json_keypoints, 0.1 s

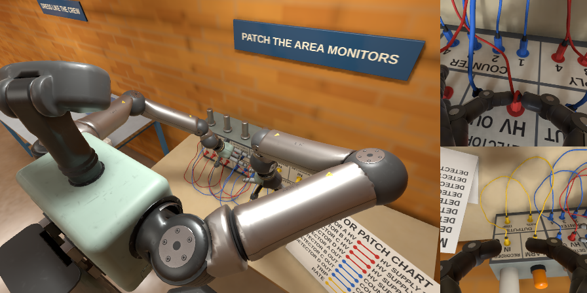R 500 -194 323, 35 1 -94, 1 100 1, 26, tips 0 -23 129, 23 103 128, 0 21 131, -23 103 129. L 686 109 172, 54 -14 -83, 5 99 -13, 8, tips 0 18 130, 23 -83 143, 0 -8 132, -23 -87 141. Base. Camera -29 -425 1071, 56 48 -68, 59 -80 -9
{"right": {"points": [458.7, -194.7, 435.9, 500.1, -216.9, 323.1, 500.4, -171.0, 323.5], "thumb": [0.0, -22.7, 129.1], "index": [23.0, 103.0, 128.5], "middle": [0.0, 20.9, 130.7], "ring": [-23.0, 102.6, 129.1]}, "left": {"points": [621.1, 125.9, 271.7, 686.2, 123.1, 170.1, 685.0, 95.7, 173.7], "thumb": [0.0, 17.6, 130.0], "index": [23.0, -83.0, 142.8], "middle": [0.0, -7.8, 132.4], "ring": [-23.0, -87.5, 141.1]}, "base": [0.0, 0.0, 0.000]}

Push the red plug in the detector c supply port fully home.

{"right": {"points": [459.9, -195.2, 435.3, 501.1, -217.3, 322.4, 501.3, -171.4, 322.8], "thumb": [0.0, -22.7, 128.9], "index": [23.0, 103.6, 127.9], "middle": [0.0, 20.6, 130.6], "ring": [-23.0, 103.1, 129.4]}, "left": {"points": [632.0, 123.8, 273.6, 697.8, 116.9, 173.0, 696.9, 97.1, 175.7], "thumb": [0.0, -4.4, 115.0], "index": [23.0, -79.1, 144.7], "middle": [0.0, 21.8, 106.2], "ring": [-23.0, -89.5, 139.6]}, "base": [-0.2, 0.0, 0.000]}
